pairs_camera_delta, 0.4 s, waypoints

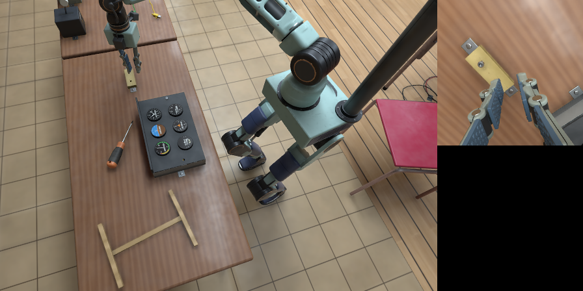R -331 -307 1018, -5 47 88, 99 13 -2, 24. Base. Camera 874, 6 -46 -89

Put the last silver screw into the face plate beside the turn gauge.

position x=-38 y=-20 z=+32 rotation rx=+1.3 ry=-4.9 rz=-8.5 | base forward=+0 left=+0 turn_left=+0.0
